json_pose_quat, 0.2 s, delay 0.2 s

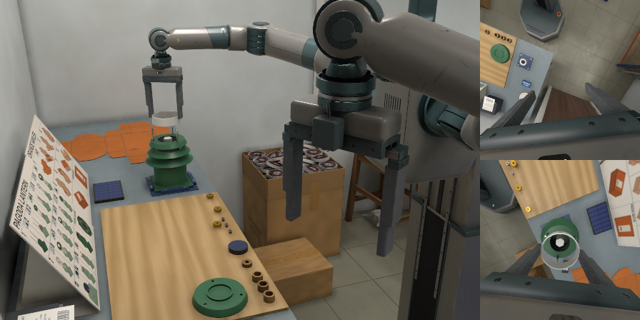R 565 -684 269, 0 0 -100, 89 -46 0, 95. L 478 477 438, 0 0 -100, -54 84 0, 128. Base. Camera 748 1001 770, -24 -90 -38, -96 27 -2
{"right": {"position": [0.565, -0.684, 0.269], "rotation": [0.001, -0.856, -0.517, 0.000], "gripper": 0.095}, "left": {"position": [0.478, 0.477, 0.438], "rotation": [0.002, -0.284, 0.959, -0.001], "gripper": 0.128}, "base": [0.000, 0.000, 0.000]}

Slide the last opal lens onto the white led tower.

{"right": {"position": [0.564, -0.684, 0.255], "gripper": 0.085}, "left": {"position": [0.478, 0.476, 0.438]}}
